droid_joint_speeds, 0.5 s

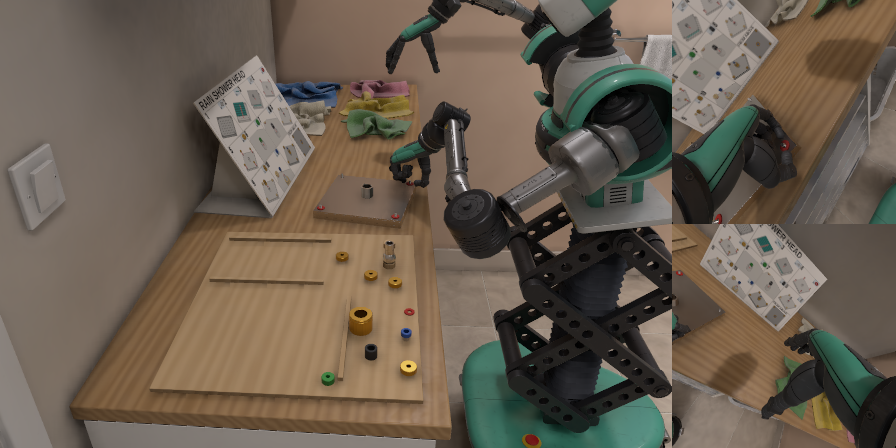R joints 75 99 -35 131 -88 80 -143, 400 -328 239, 0 0 -100, 100 0 0, 96, tips 15 -12 123, 21 106 124, 4 106 125, -13 107 122, -28 104 102. L joints 66 20 -74 118 31 -87 57, 406 -91 15, 0 -1 -100, -87 49 0, 11, tips 18 -28 107, 18 -64 108, 7 -43 66, -10 -41 59, -22 -41 53. Torso joints 212. Base. Camera 446 1185 625, 10 -87 -49, -100 -10 -3

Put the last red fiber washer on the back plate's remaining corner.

[0.00, 0.00, 0.00, 0.00, 0.00, 0.00, 0.00, 0.00, 0.000, 0.000, 0.000, 0.000, 0.000, 0.000, 0.000, 0.000, 0.000, 0.000, 0.000, 0.000, 0.000, 0.000, 0.000, 0.02, -0.01, 0.03, 0.01, 0.04, -0.04, -0.01, 0.87, 0.000, 0.000, 0.000, -0.002, 0.001, 0.000, 0.000, 0.000, 0.000, 0.000, 0.002, 0.003, 0.000, 0.000, 0.000, 0.000, 0.000, 0.000, 0.000]
